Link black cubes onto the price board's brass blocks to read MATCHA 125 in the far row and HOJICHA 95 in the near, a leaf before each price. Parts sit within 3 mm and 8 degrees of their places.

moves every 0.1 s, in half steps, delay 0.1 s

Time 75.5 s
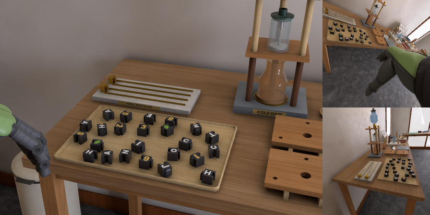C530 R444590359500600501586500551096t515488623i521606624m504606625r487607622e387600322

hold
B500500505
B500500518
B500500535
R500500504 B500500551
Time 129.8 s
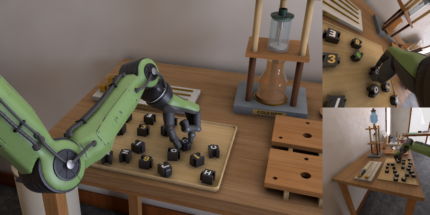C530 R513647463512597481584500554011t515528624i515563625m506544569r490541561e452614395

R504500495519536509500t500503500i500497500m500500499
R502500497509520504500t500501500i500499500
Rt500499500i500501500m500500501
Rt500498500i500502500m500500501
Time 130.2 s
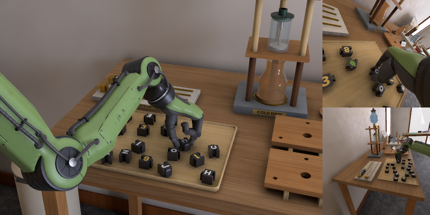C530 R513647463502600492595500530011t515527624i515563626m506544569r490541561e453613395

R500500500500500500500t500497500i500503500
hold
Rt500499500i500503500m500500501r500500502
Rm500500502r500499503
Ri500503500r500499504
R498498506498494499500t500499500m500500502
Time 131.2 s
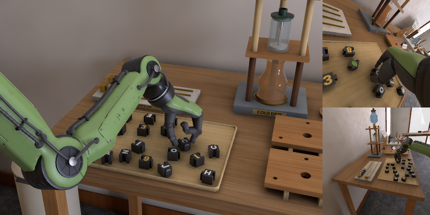C530 R513647464504600491594500535018t515524624i515570626m506543573r490540565e453614396

hold
R497500500
R496500499t500504500i500495500
Rt500505500i500494500
Ri500494500
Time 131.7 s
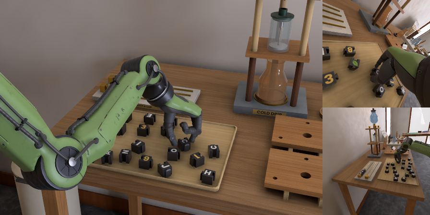C530 R513647464504600491594500535017t515524624i515569626m506543574r490540566e452614396

Rt500504500i500494500
Rt501500500i500498499
Rt501506499i501493498m500500499r500500499
Rt501512497i502488496m500500497r500500497
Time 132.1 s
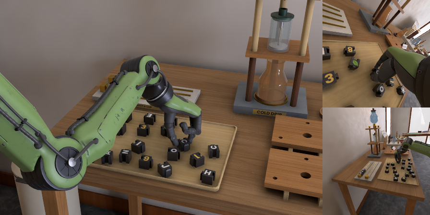C530 R512647464504600491594500535012t515527625i515564626m506543574r490540566e452614396

Rt501517495i502485495
R499496502t501516495m500500497r500500497
R499478502500502500500t501516495i502485495m500500497r500500497
R495456506500504500500m500500497
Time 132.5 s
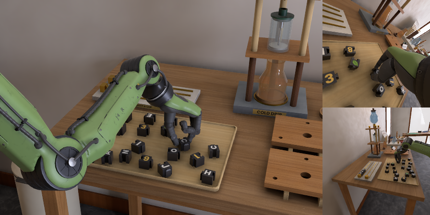C530 R512646464503599491594500535009t515529624i515563625m507544571r490540562e452614396

R486448532500492500500m500500497r500500497
R475456561500476500500m500500497r500501497
R466472584500464500500
R462490593500460500500m500500497r500501497
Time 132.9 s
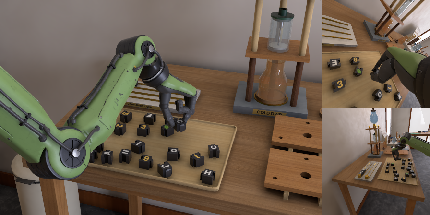C530 R509636473505600491589500545009t515529624i515563625m507544567r490541559e453613402

R458498598500458500500
R457500600500460500500m500500497r500501498
R458500603500462500500
R455500606500464500500
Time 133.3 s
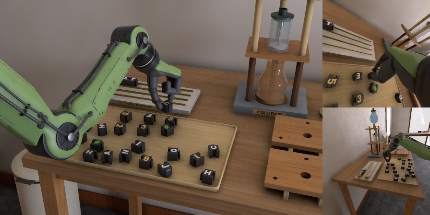C530 R500636494507599492572500569009t515529624i515563625m507544564r490542556e447613418

R454500608502466501500m500501499r500501500
R454498608503466500500
R454498608501468498500
R455500606500470500500
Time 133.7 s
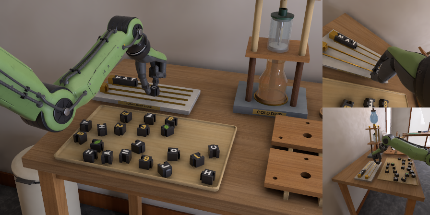C530 R491636517509599495551500586010t515529624i515563625m507545563r490543556e441608435

R457500600502474501500
R462502586503480500500
R471506568502484501500
R478508551500490500500
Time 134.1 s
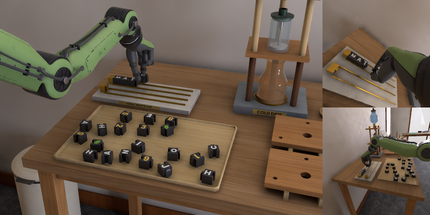C530 R483636537509600496535500594010t515529624i515563625m507545563r490543556e438597450

R488506526
R494502508
R500498500501500498500
hold
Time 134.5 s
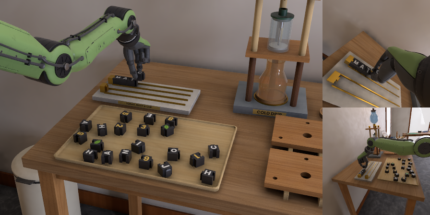C530 R481637542509600497532500595010t515529624i515563625m507545563r490543556e438591455

R500500500
R500500500500500500500
R500502500
R502504501
R502506501
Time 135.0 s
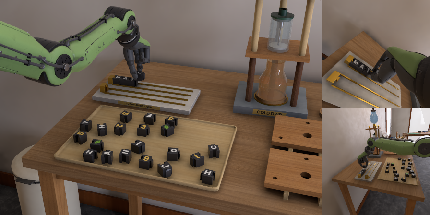C530 R481638542509600497532500595010t515529624i515563625m507545563r490543556e438591455

R500508500
R500508500
R500510500
R500510500
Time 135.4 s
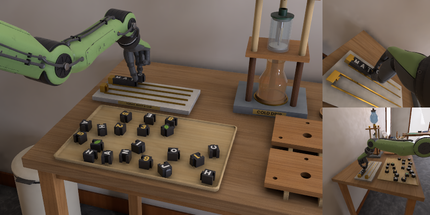C530 R481639543509599497532500595010t515529624i515563625m507545563r490543556e438591455

R498512499
R498510499t500515496i503484495
R499510502
R499510502
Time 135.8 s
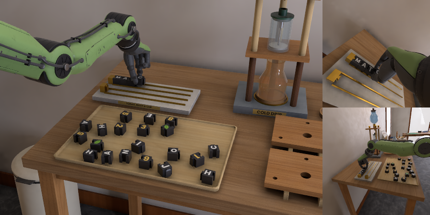C530 R481642542509600497532500595010t515529624i516563625m507545563r490543556e438591455

R499508502
R500508500
R500508500t501514496i501486496
R500508500t501507498i501494498
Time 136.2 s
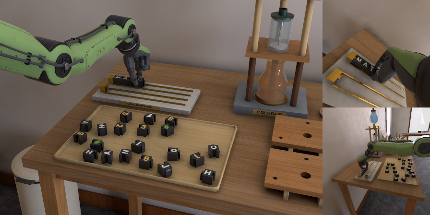C530 R481643543509600497532500595010t514529624i516562625m507545563r490543556e438591455

R500506500t499500500i500501500
Rt500498500i501502500
Rt500497500i500503500
Rt500496500i500504500
